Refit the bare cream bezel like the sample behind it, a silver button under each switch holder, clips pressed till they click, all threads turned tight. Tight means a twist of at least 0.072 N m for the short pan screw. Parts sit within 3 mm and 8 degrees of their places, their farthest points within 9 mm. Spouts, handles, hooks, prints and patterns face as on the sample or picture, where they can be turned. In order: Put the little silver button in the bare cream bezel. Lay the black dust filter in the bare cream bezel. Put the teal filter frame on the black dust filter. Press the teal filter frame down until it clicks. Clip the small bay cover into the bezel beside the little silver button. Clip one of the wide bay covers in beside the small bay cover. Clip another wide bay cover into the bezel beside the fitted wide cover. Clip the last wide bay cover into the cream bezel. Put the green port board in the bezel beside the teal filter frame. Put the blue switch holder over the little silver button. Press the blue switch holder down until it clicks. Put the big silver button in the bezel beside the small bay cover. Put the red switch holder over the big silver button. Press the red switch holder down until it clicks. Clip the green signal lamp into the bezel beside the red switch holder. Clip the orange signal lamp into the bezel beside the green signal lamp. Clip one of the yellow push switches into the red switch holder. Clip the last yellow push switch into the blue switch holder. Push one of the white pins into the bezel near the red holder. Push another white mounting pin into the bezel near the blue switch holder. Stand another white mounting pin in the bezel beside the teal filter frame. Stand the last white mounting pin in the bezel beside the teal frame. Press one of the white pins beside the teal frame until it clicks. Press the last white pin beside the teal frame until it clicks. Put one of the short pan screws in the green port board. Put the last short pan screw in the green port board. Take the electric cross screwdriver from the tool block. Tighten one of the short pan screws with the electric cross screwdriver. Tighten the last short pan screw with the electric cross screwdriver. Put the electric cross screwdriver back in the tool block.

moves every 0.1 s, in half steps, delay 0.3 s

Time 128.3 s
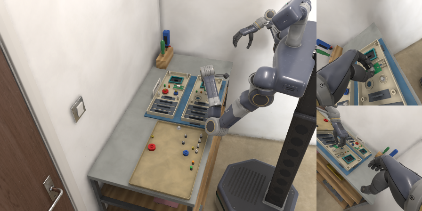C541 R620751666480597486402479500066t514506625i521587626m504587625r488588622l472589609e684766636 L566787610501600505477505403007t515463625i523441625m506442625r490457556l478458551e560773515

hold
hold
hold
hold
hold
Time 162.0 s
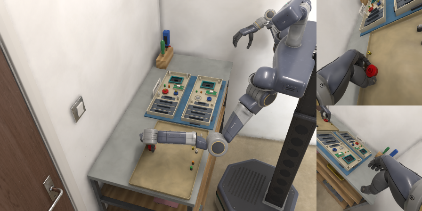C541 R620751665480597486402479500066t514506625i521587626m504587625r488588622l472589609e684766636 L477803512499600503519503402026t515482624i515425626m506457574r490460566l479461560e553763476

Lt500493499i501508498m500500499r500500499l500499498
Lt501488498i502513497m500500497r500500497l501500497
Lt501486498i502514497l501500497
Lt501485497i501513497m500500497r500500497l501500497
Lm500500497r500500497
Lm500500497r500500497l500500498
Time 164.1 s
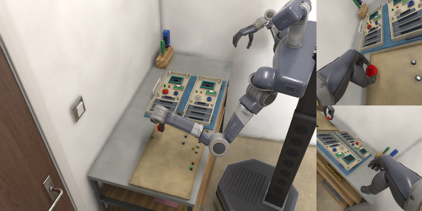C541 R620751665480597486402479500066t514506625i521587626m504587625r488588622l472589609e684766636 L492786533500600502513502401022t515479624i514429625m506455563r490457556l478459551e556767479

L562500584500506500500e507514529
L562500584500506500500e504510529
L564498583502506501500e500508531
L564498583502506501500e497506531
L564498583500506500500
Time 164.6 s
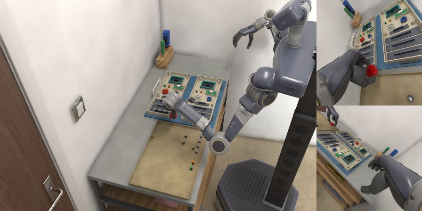C541 R620751665480597486402479500066t514506625i521587626m504587625r488588622l472589609e684766636 L509786556500600502507502400022t515479624i514429625m506455563r490457556l478459551e559771485

L561500583501506498500
L561500583501508498500
L562500581500506500500
L562502581502506501500t500486497i503514497
L562508581502506501500
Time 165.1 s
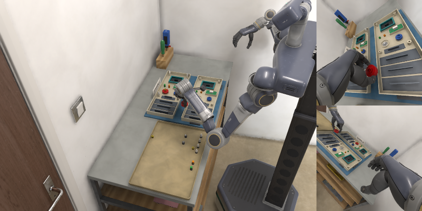C541 R620751665480597486402479500066t514506625i521587626m504587625r488588622l472589609e684766636 L526786580500600502501502400022t515479624i514429625m506455563r490457556l478459551e558772495

L559520579502506501500
L551534569503506500500e499496538
L534544544
L516544516500502500500
L504528501
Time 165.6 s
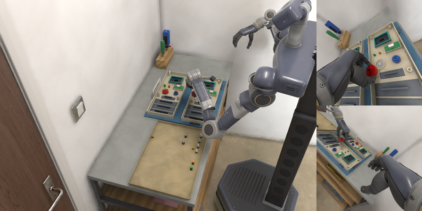C541 R620751666480597486402479500066t514506625i521587626m504587625r488588622l472589609e684766636 L543789602500600502494502400022t514479624i516429625m506455563r490457556l478459551e556771508

hold
L500500497
hold
hold
hold
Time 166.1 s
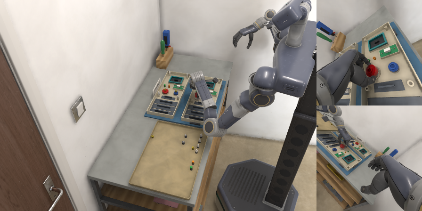C541 R620751665480597486402479500066t514506625i521587626m504587625r488588622l472589609e684766636 L548797609500600502492502400022t514479624i516429625m506455563r490457556l478459551e557772510

hold
L500498494t502487498i501514497
hold
L500498497
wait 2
L501506498t502486497
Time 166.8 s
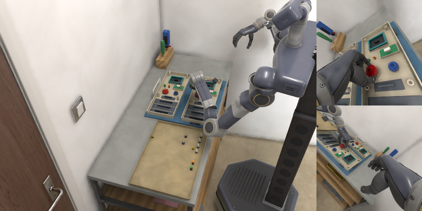C541 R620751666480597486402479500066t514506625i521587626m504587625r488588622l472589609e684766636 L547797608500600502492502400022t515479624i515430625m506455563r490457556l478459551e558772510

L501514498
L503514500
L501508498
L503510497
L501512496
L500508497
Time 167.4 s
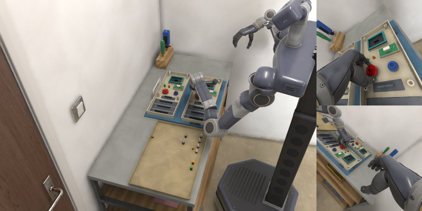C541 R620751666480597486402479500066t514506625i521587626m504587625r488588622l472589609e684766636 L547799609500600502492502400022t516479624i515429625m506455563r490457556l478459551e558773510

hold
hold
Lt501493499i501507499
L501498498t500499500i500501500
Lt500501500i500498500
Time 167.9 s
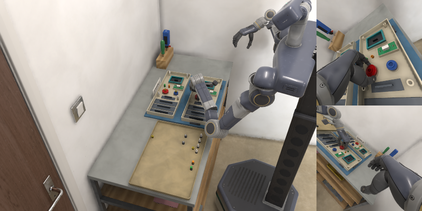C541 R620751666480597486402479500066t514506625i521587626m504587625r488588622l472589609e684766636 L548802609500600502492502400022t516479624i515429626m506455563r490457556l478459551e559773510

Lt500502500i500497500
L500498497t500503500i500496500
Lt500505500i500495500m500501503r500501502l500501502
Lt500503500i500496500m500501506r500503503l500501504
Lr500502506l500501503
L501496498m500500506r500501504l501501505
L501480498497500500500m500500505l501501504
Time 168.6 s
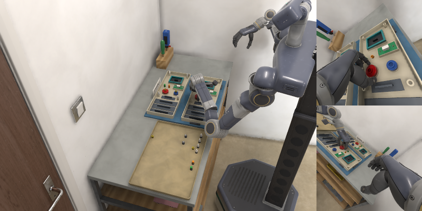C541 R620751666480597486402479500066t514506625i521587626m504587625r488588622l472589609e684766636 L548801609500600502492502400030t515484624i515423626m506455564r490458557l478459552e559773510

L501468498m500501505r500500502l501501504
L500474497497500500500r500500502l500500502
L501488496r500500502
L501496496r500500502
Lr500500502
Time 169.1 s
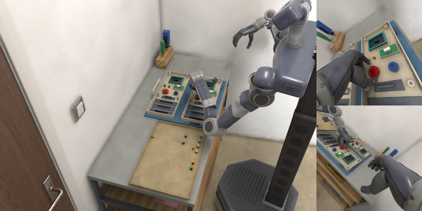C541 R620751666480597486402479500066t514506625i521587626m504587625r488588622l472589609e684766636 L548797609500600501493501400030t515485624i515422626m506457573r490460563l479461559e557772511

Lt500496500i500505500r500500502
Lt500495500
Lt500495500i500505500
Lt500496500i500506500
Lt500496500
Lt500496500i500506500
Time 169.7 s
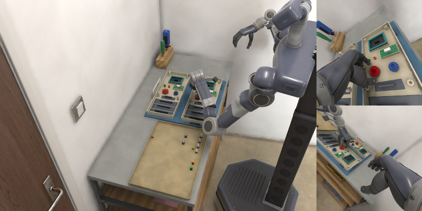C541 R620751666480597486402479500066t514506625i521587626m504587625r488588622l472589609e684766636 L547796609500600500492500400026t515482624i515426626m506457574r490460566l478461559e557771511

Lt500496500i500506500
Lt500496500i500506500
Lt499495500i500506500
Lt499495500i500506500
Lt500495500i501506500
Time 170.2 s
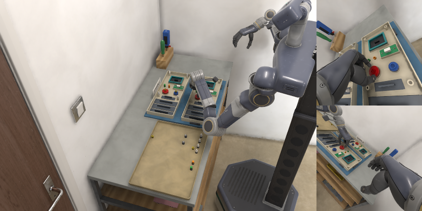C541 R620751666480597486402479500066t514506625i521587626m504587625r488588622l472589609e684766636 L547797609500600500492500400016t516476624i515434626m506457574r490460566l478461559e557771511

Lt500495500i500505500
Lt500495500
Lt500495500
Lt500495500
Lt500494498i501507497m500500499r500500499
